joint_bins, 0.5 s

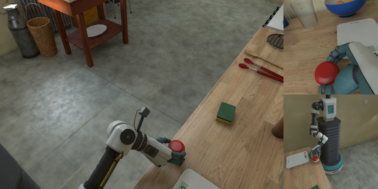R joints 11 18 105 148 83 -61, 528 -375 55, 74 -20 -64, -26 -96 0, 54, tips 15 12 125, 24 80 125, 7 82 125, -9 41 58, -21 40 52. Torso joints 433. Camera 152 -520 728, 55 43 -72, 62 -79 0

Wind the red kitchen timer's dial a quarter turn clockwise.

136 114 116 104 137 140 102 128 128 128 128 128 128 128 128 128 127 129 128 128 128 128 128
